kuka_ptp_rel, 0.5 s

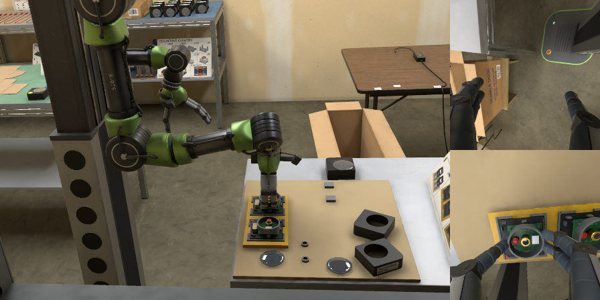R joints 0 -6 108 41 -100 98, 422 -149 989, 0 0 -100, 1 -100 0, 51, tips 0 -34 145, 12 34 147, -12 34 147. L joints 0 -57 145 0 -108 0, 136 220 1031, 34 0 -94, -94 0 -34, 126, tips 0 75 145, 12 -74 147, -12 -74 147. Torso joints 811. Base. Camera 489 -1397 1762, -13 88 -45, 99 11 -6

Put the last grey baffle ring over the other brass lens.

R: PTP_REL {A1 0.02, A2 -0.14, A3 -0.24, A4 -0.04, A5 0.28, A6 -0.27}
R: GRIP(37.0)
R: SET_thumb({thumb_x 0.0, thumb_y -6.6, thumb_z 0.7})
R: SET_index({index_x 0.0, index_y 5.3, index_z 0.5})
R: SET_middle({middle_x 0.0, middle_y 5.3, middle_z 0.5})
